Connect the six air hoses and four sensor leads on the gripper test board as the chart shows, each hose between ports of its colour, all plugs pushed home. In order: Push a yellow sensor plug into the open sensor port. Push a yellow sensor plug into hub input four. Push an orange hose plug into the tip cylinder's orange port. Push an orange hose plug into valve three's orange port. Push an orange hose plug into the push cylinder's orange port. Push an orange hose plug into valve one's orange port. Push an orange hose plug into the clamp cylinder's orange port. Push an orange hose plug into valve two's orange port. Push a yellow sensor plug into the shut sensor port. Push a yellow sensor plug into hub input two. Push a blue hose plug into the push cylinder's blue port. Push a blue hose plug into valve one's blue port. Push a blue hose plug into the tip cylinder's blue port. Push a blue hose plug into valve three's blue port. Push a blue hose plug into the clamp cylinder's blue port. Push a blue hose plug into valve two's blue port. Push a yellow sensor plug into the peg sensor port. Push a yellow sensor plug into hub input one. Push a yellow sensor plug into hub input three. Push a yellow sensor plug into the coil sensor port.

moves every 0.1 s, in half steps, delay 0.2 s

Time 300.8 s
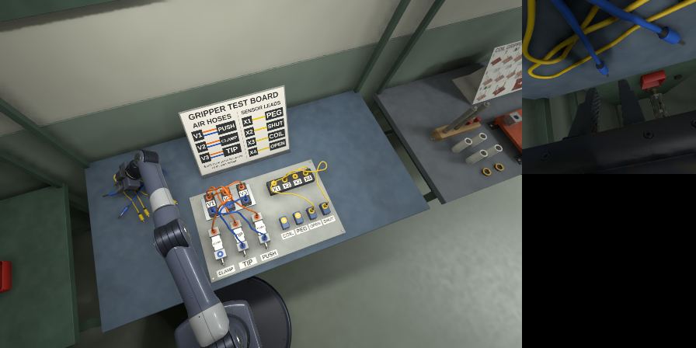C566 R361756343428565474534500406025e441704284

hold
hold
R493506495
R485514492
R476522489500502500500
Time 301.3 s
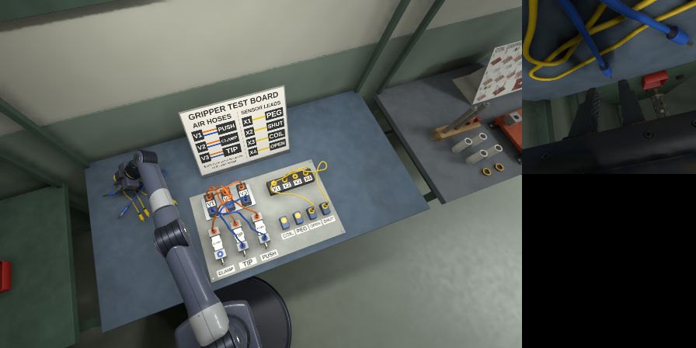C566 R360757343428564474534500406025e440707284

R474526489
R479528491
R485524494
R491518495
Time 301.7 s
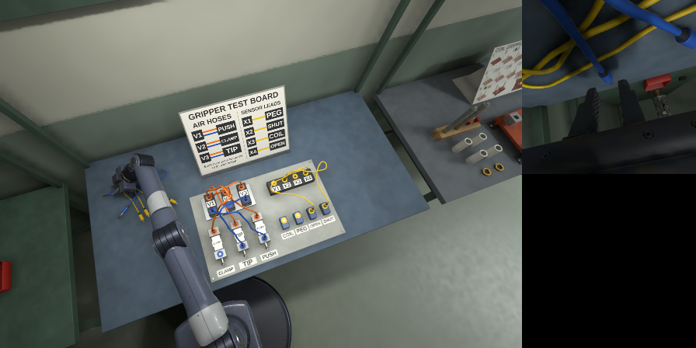C566 R355761341428565475533500406025e438710284

R497512496
hold
R502500498
R502500498502500498475
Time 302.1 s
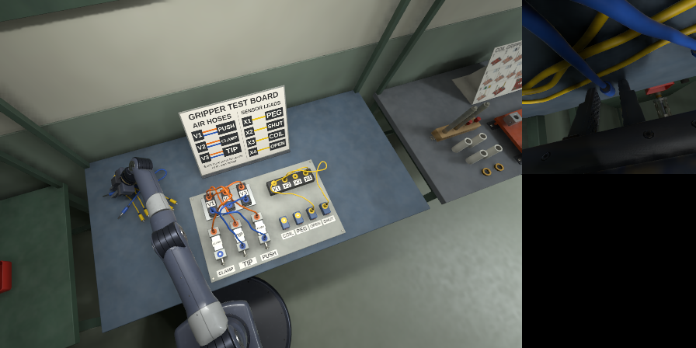C566 R352766341428565475533500406025e436714284

hold
R502500498500500500500
hold
hold
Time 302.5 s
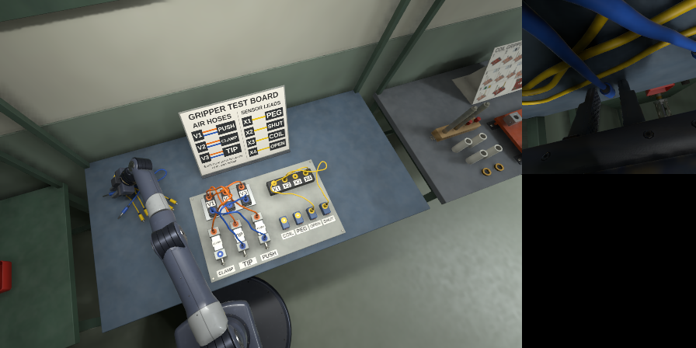C566 R352766341428565475533500406025e436714283

hold
hold
hold
hold
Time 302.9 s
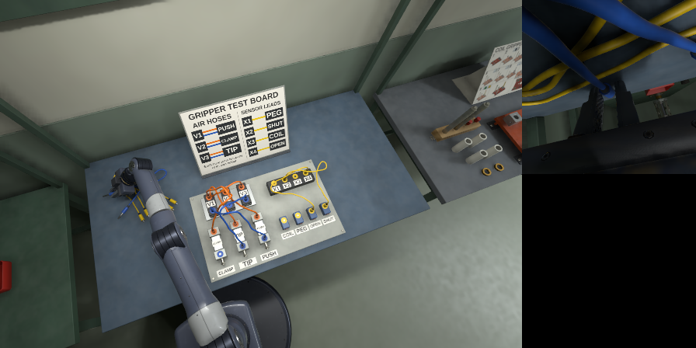C566 R352766341428565475533500406013e436714283

hold
R500478500
R502452500
R503422495
R508408487501500496500
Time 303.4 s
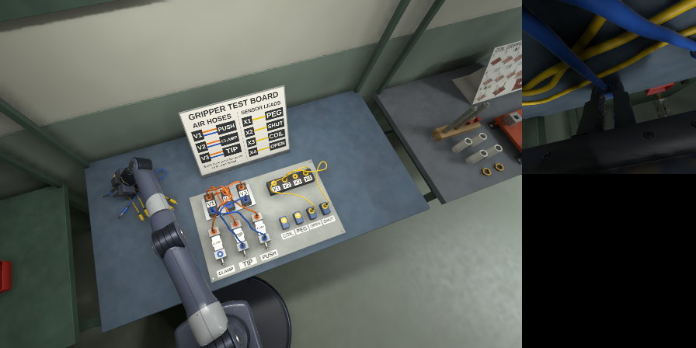C566 R352765341428565475533500406012e436714283

R520402471507500477500
R530404453514498460500
R535420449518488453500
R537442450520476455500
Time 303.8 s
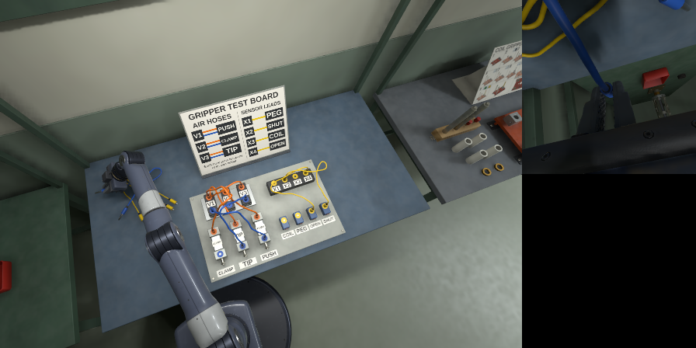C566 R354747338433570477533500406012e437698279

R534460457519462461500
R531464461518452467500
R529470464520446469500
R529468464522444473500
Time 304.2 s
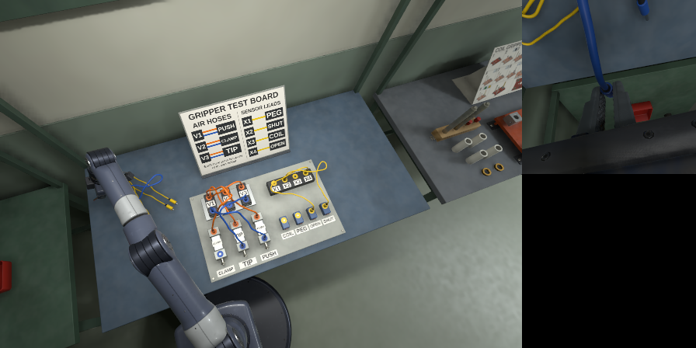C566 R361733327462590481548501412012e433686271

R529468464525444474500
R527466466527446478500
R526464466526446484500
R526462466521444489500
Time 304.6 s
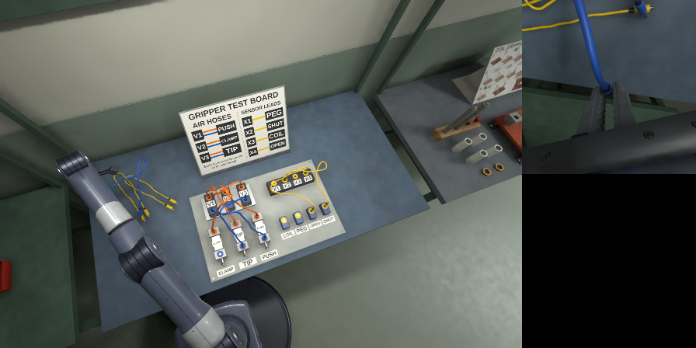C566 R367726320489599487579501439012e428683265

R525462462511440494500
R522462456504438499500
R524458454500436500500
R524458454500438500500
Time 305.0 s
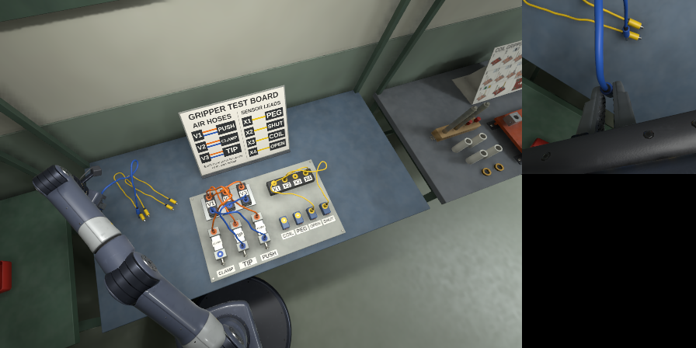C566 R372719313500600500597500477012e432667254

R522462456506440501500
R520462459513440504500
R519462461519442507500
R517464463524444513500
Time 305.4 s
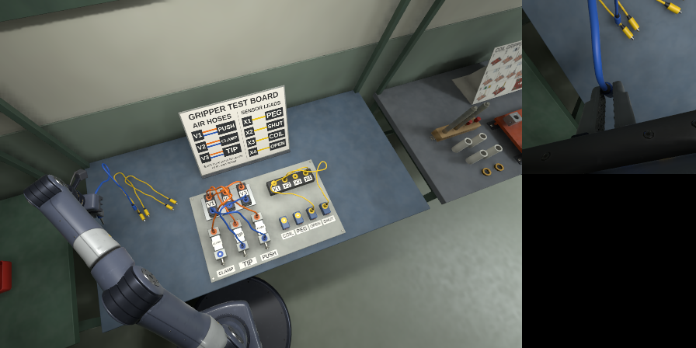C566 R376711303499600502597500525012e439656245

R517464461525444517500
R517466461521444519500
R514466460519444520500
R514462458517448524500
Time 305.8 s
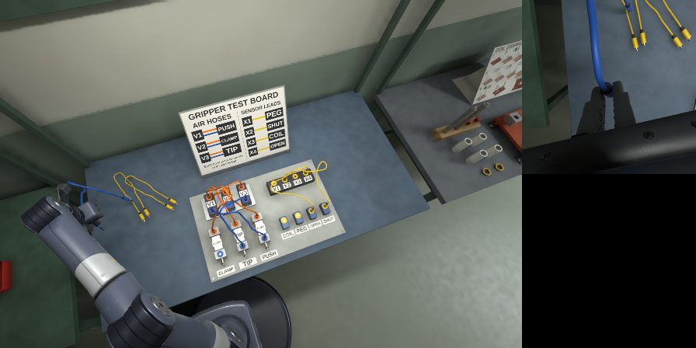C566 R380704295487598516577500564012e451644231

R520452445521460531500
R528440427522476539500
R536432410519488536500
R541442403514496526500
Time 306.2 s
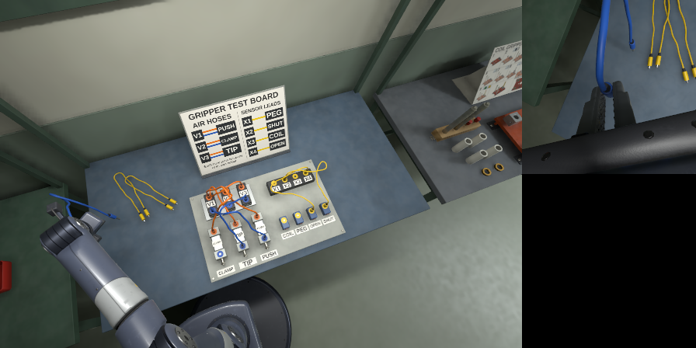C566 R383696285462590521548500588012e468637217

R543490415506500513500
R544540439
R558572484
R580580521
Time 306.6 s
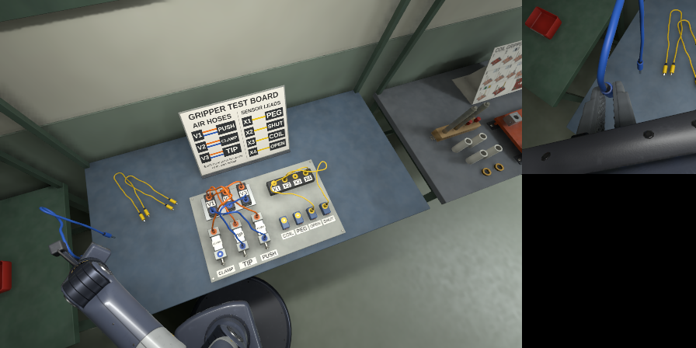C566 R391686265444578528544499590012e490636198

R599572541
R608558547
R612550547
R613552545
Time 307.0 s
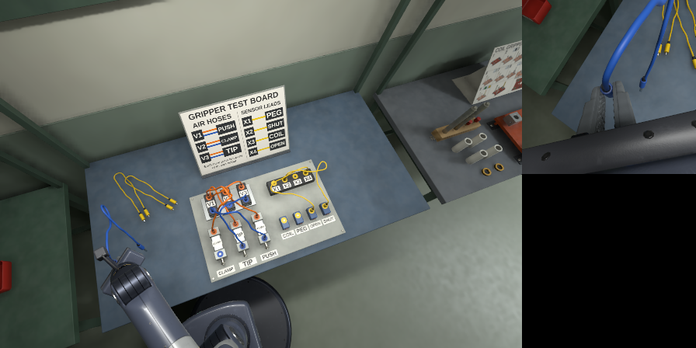C566 R407702267443578527543500590012e494637190

R613556539
R611560531
R612566519
R612570508
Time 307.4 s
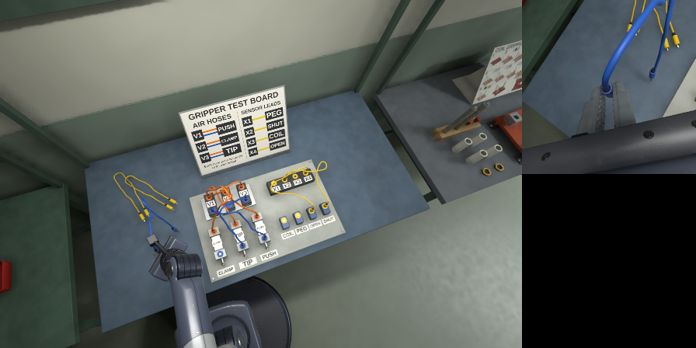C566 R431714276443578527543500590012e487637186

R607572499
R600570494
R586564492
R568552492
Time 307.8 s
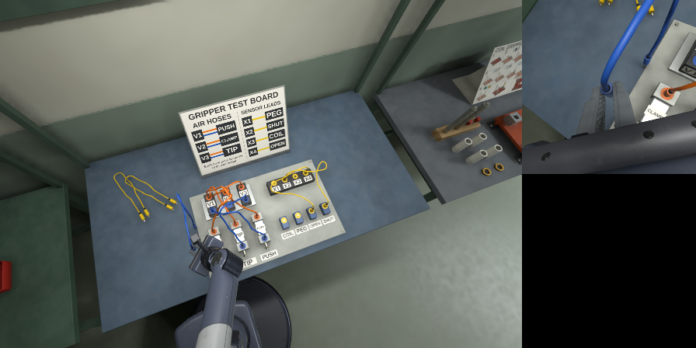C566 R455729278443578527543500590012e480636194

R548536495
R532524498
R518512497
hold
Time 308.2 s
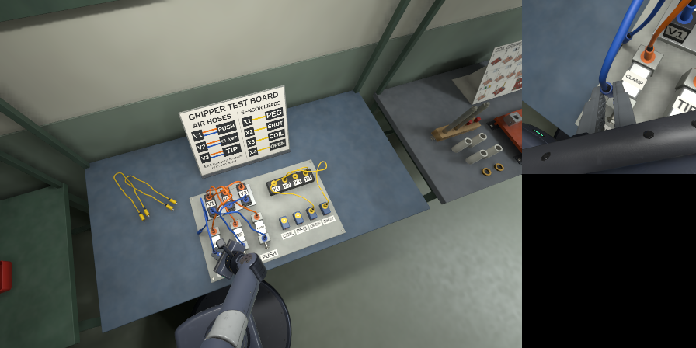C566 R470740277444578527543500590012e481635206

hold
hold
hold
hold
R498502502
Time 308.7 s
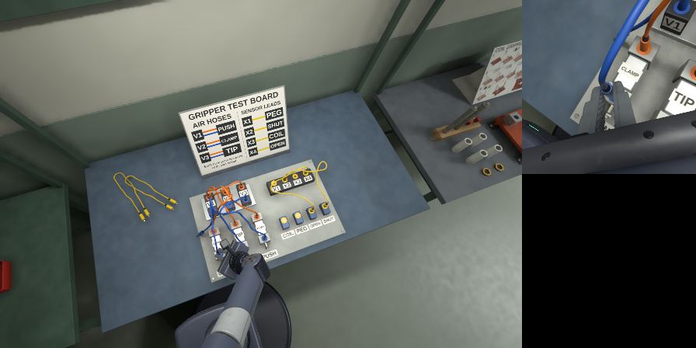C566 R472742276444578527543500590012e482635207

hold
hold
hold
R500502500500500502500
R502506500503500504500
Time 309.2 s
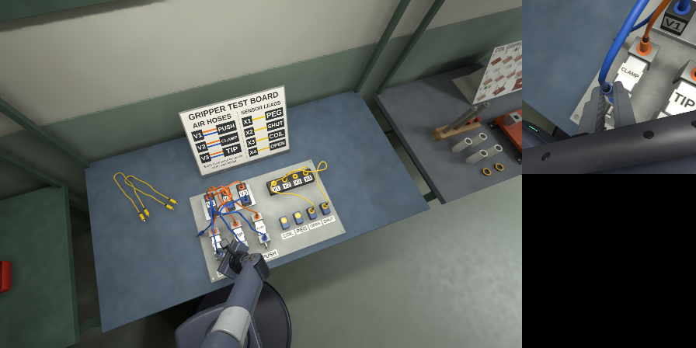C566 R472742277444578527543500590012e482635208

R502510502505502503500
R500510502
R500510500
R500510500
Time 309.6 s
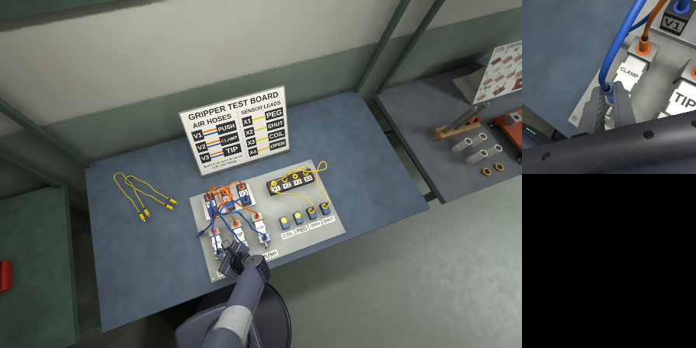C566 R472744277443577529544499590012e483635210

R500512500
R500512498
R502510498
R502508500
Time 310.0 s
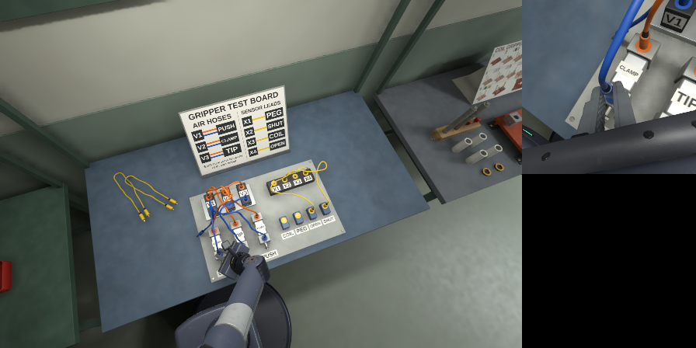C566 R472746277443577529544499590012e484636212

R500506500
hold
hold
R500506500
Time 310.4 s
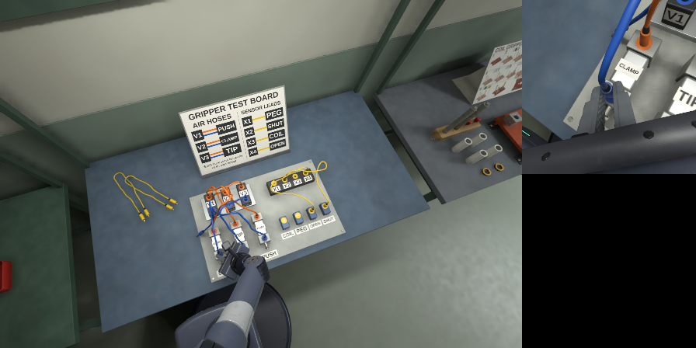C566 R472748277443577529544499590012e485636214

R500512500
R500516500
R500520500
R500518500
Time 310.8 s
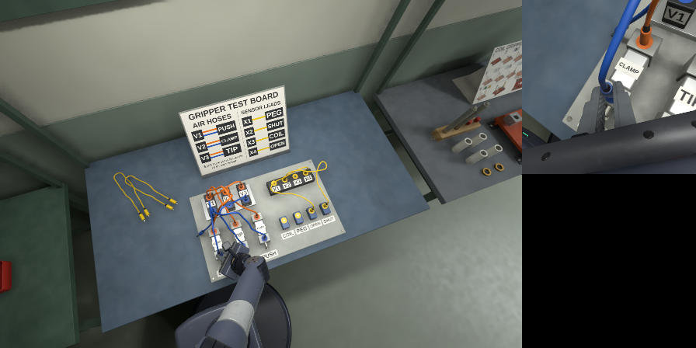C566 R472749277442576529544499590012e486636215

R500522500
R500526500
R500524500
R500516500
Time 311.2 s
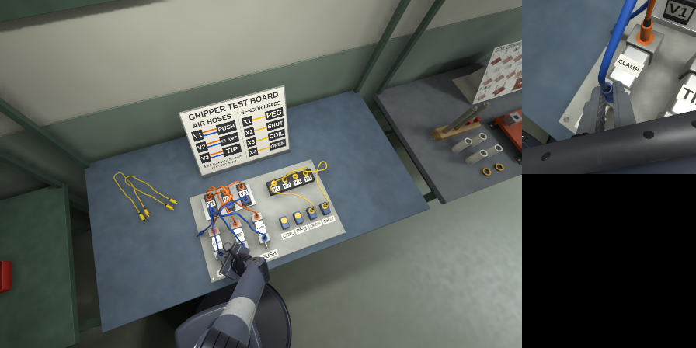C566 R472752277442576530544499590012e487636219

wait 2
R500508500
R500502500498500498512
hold
R500500500
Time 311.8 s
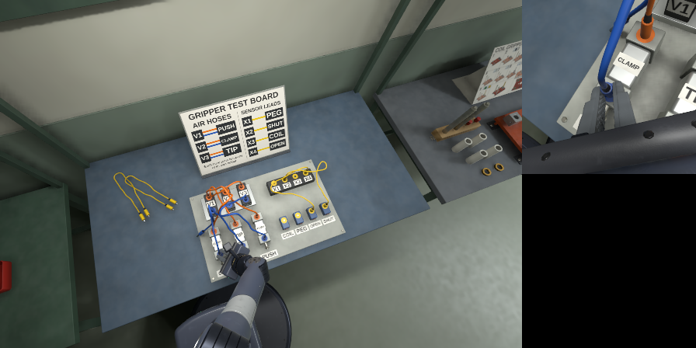C566 R472753277442576530544499590012e488637220

hold
R502498500
R510490497
R517476492
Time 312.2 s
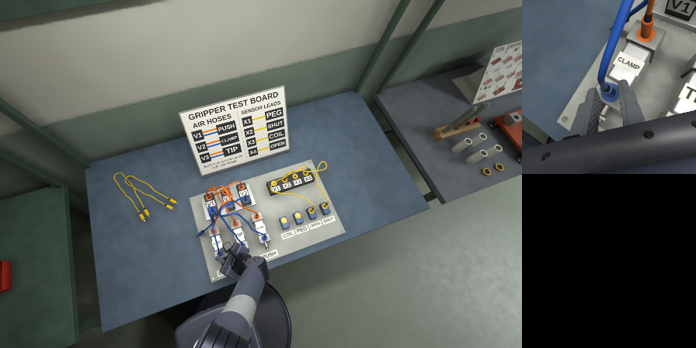C566 R472753277442576529544499590024e488637220

R526464486
R534454483
R542446480
R545440477
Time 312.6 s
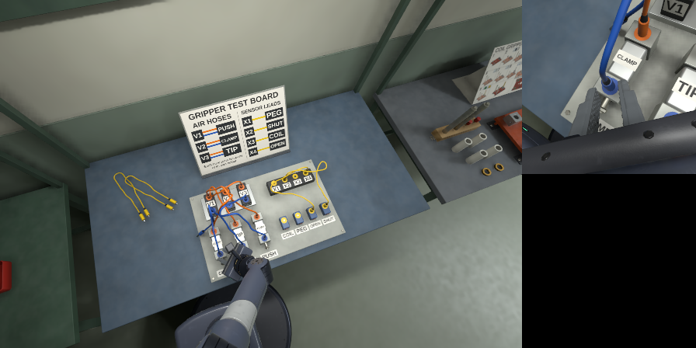C566 R475748275442576529544499590024e486636215

R547438477500498500500
R545440477
R538448483
R530458486
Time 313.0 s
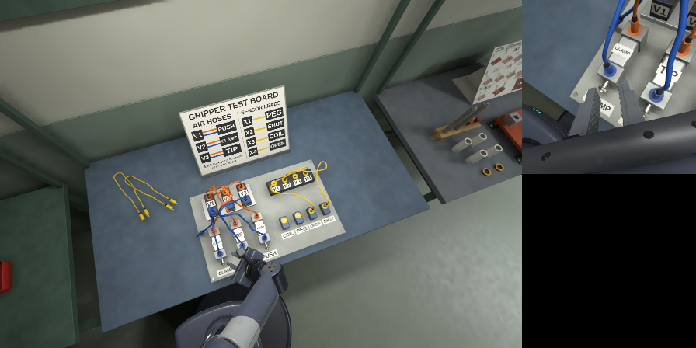C566 R485736270442577529544499590024e481635204

R523472491
R515482494
hold
R502498500
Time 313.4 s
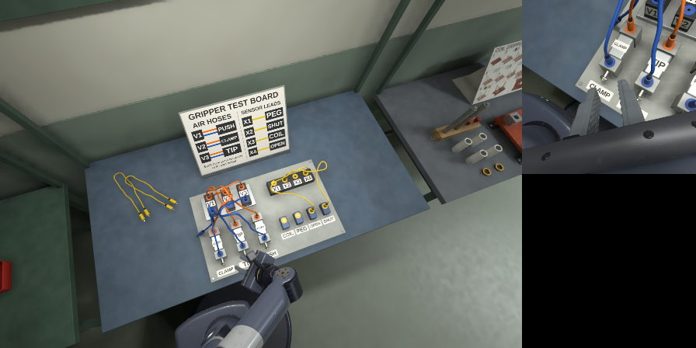C566 R492727267442577529543499590024e477635201

hold
hold
R487484508
R474468516497500496500
R463458523492500489500
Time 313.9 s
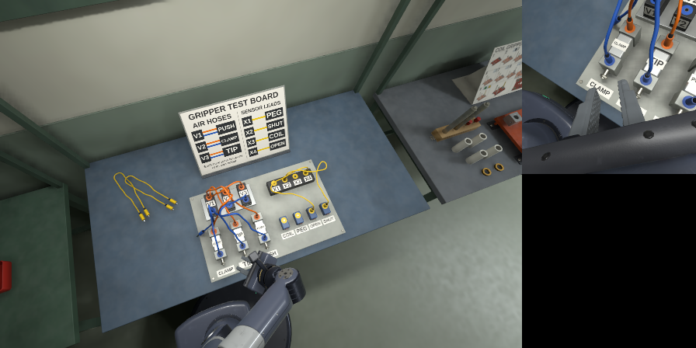C566 R493725266442577528543499590024e477635200

R456456528490500483500
R442462534485500480500
R437472537483502478500
R448482534485518482500
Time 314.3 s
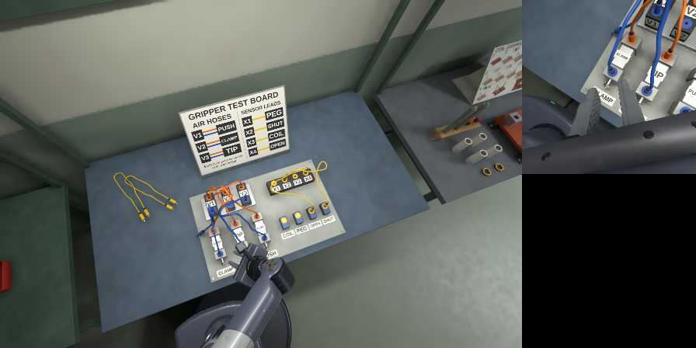C566 R485717271448582524543500590024e473636193

R463492527490534487500
R473498522491542491500
R476500519491544493500
R476500517491544495500
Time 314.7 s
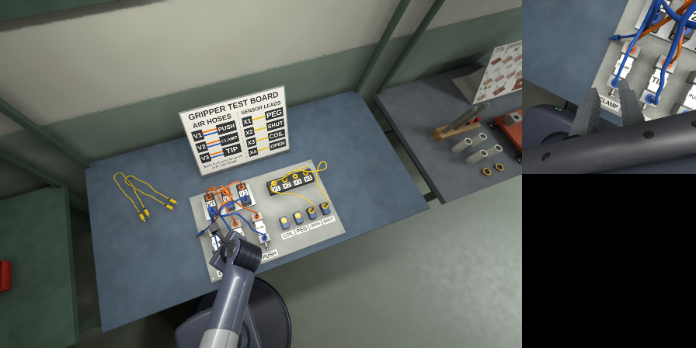C566 R474713278463591520555503584024e477637188

R476500517491544495500
R476502517491544495500
R476504516489544495500
R476506516488544498500
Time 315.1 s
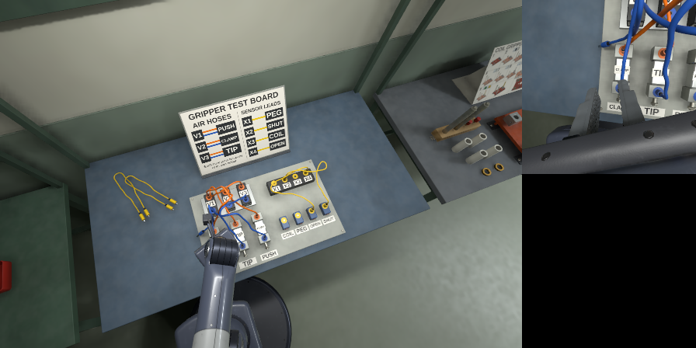C566 R469713282476594524579505561024e481637187

R476508516488546500500
R474512516488550500500
R472514518488550500500
R472518516486552502500
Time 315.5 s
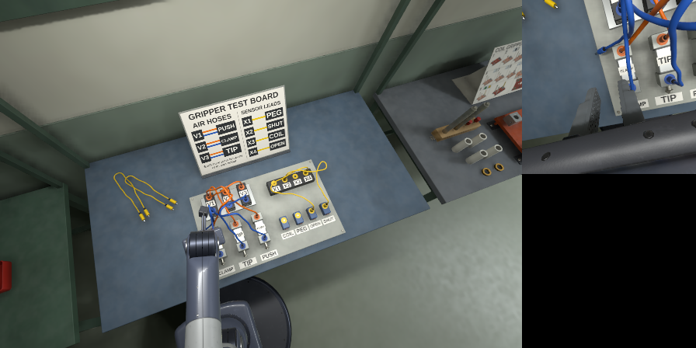C566 R463714285486596522595507530024e483636192

R472520516488556504500
R474524516494558503500
R476528516499558504500
R480532513501558504500
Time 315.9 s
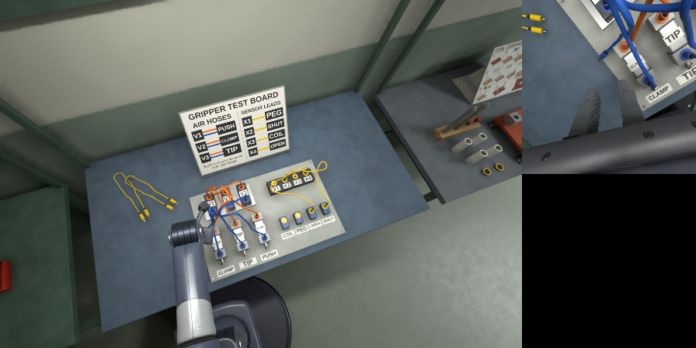C566 R457718289493598517599508490024e482635202

R482534513500558502500
R484536512502558502500
R487540510503558504500
R489550508503556504500
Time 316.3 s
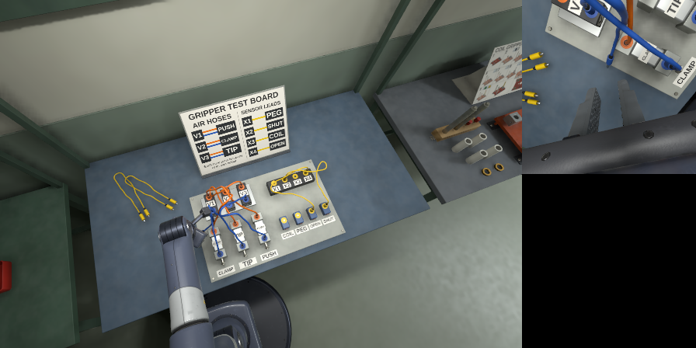C566 R452725292499598518585510449024e480635209

R491560507502550502500
R492568503502532500500
R496568501500514500500
R500556500500504502500
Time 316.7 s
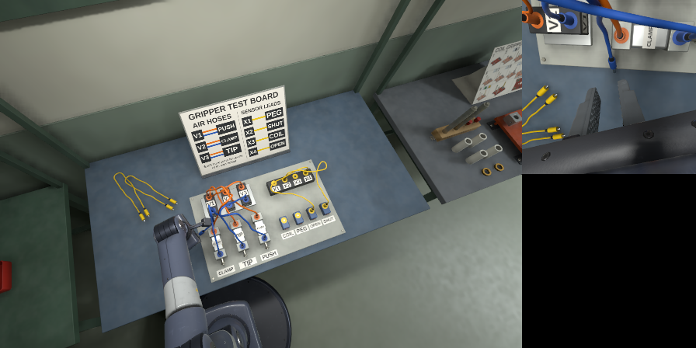C566 R450736294506598519557512419024e476636217

R502534500
R502516498
R500504500500500500500
hold
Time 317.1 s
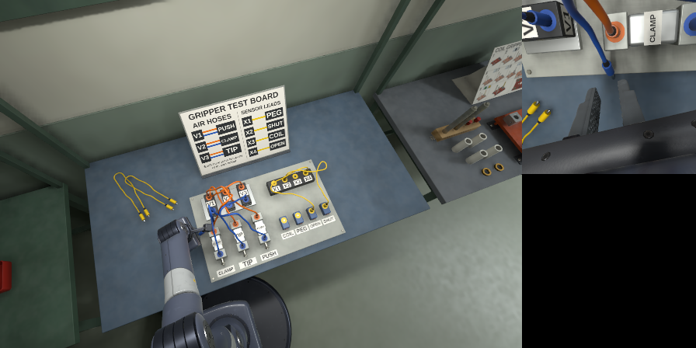C566 R449748295506598518551513415024e472638225

hold
R504512501496506499500
R507524505491512495500
R509534509489518493500
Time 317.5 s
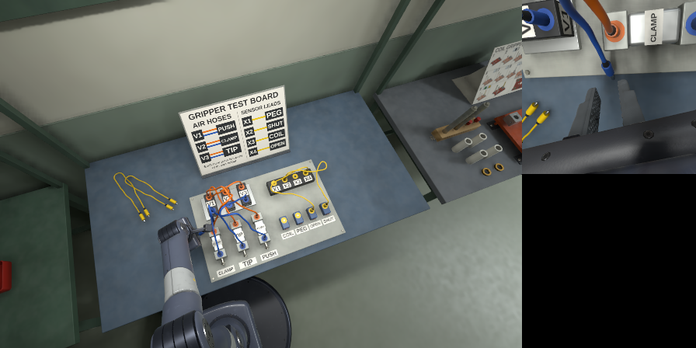C566 R449749295507598518551513415024e472638225

R509538509487520494500
R511536509492512497500
R511528509
R511520507
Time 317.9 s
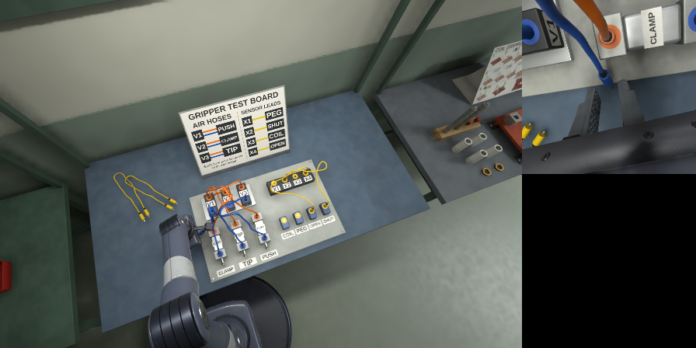C566 R450756296512599509541503409024e468641235

R508512503500500500500
R506506501
hold
R502498500
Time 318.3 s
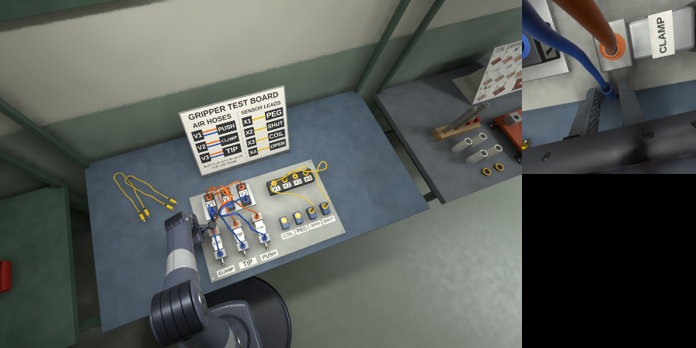C566 R452761298513599508539502408024e467643239

R502498500500500500475
hold
hold
hold
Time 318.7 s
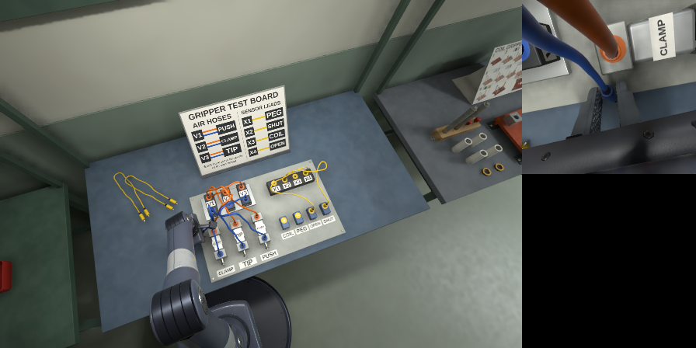C566 R453761298513599508539502408016e467643239

hold
hold
R496478503
R495454507
R499428504
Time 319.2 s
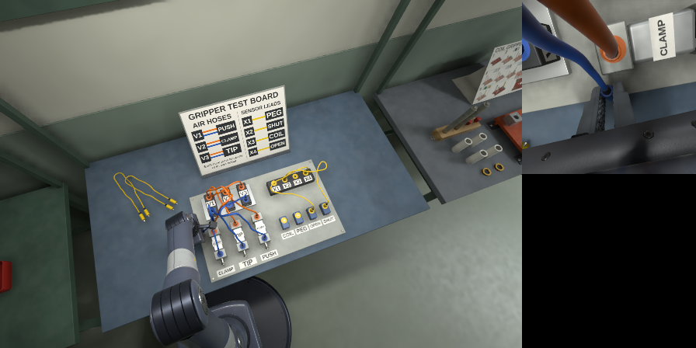C566 R453760298513599507539502408012e467643239

R502410500500498500500
R507392495500486502500
R513380492498474502500
R520382481497460505500
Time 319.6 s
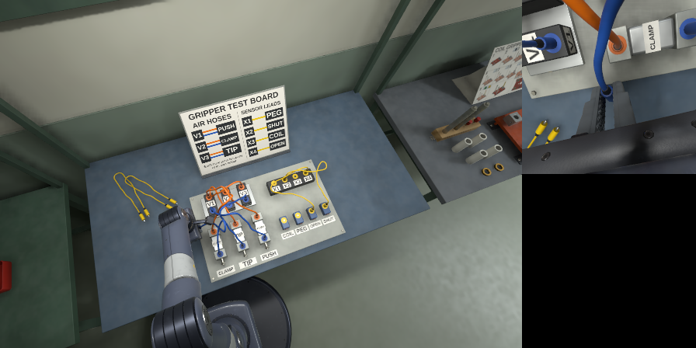C566 R452743299512599508541503409012e471640231

R526396472495448505500
R537418458493444505500
R545438445492446503500
R553456434494446503500
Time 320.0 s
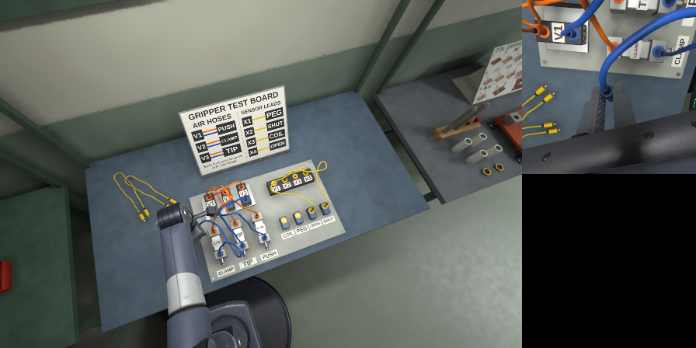C566 R457719294506599509569503427012e478636215

R559474429494446503500
R559488429492448501500
R561494431492448499500
R564496440492452501500
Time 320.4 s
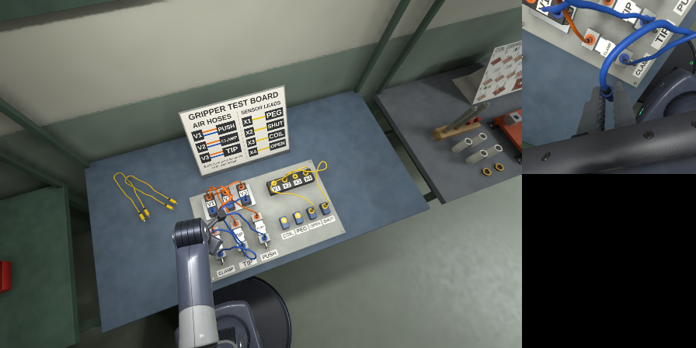C566 R469711279500600506592502460012e483636197

R567496456494454501500
R570494484496454499500
R573492514497454496500
R570492551499450496500
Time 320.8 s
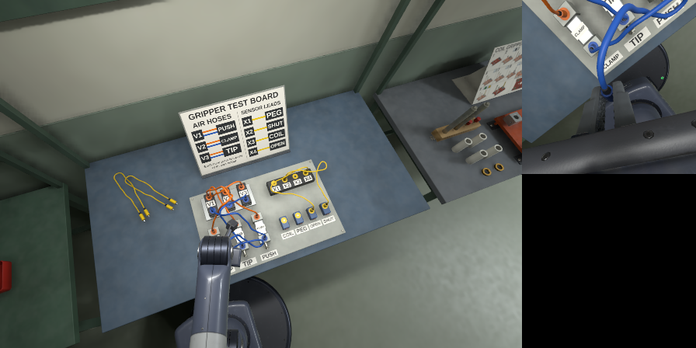C566 R482710268498600501600502496012e481637185

R564490578502444498500
R555488591504442499500
R548488594508442503500
R541490593518446510500
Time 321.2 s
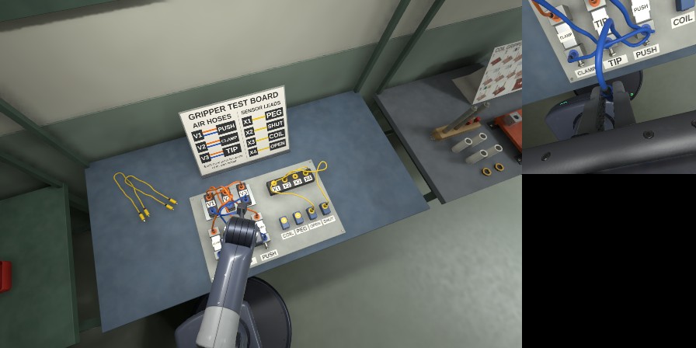C566 R496707280498600500594501535012e480636197

R537490592527448516500
R533488588529450522500
R528490585526450525500
R520502586524450527500
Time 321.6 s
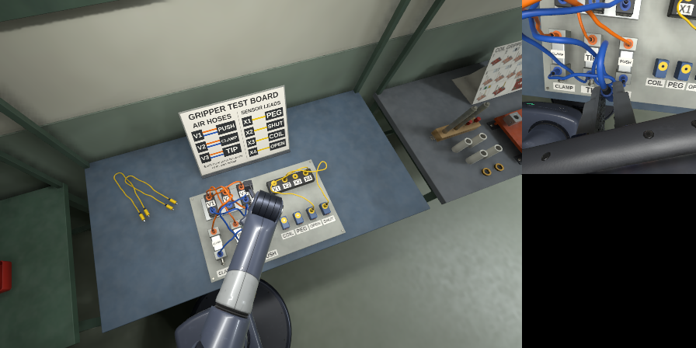C566 R505705300487599511571501570012e484636214

R506516584521450531500
R483534569517450532500
R461552550515452532500
R439564529511450535500
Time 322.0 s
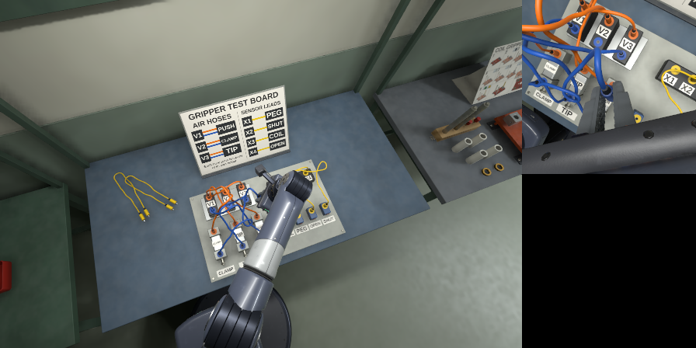C566 R508707319460590516539501592012e494640232

R429572510507452533500
R421580501504460528500
R421584499501472522500
R433574499500486512500
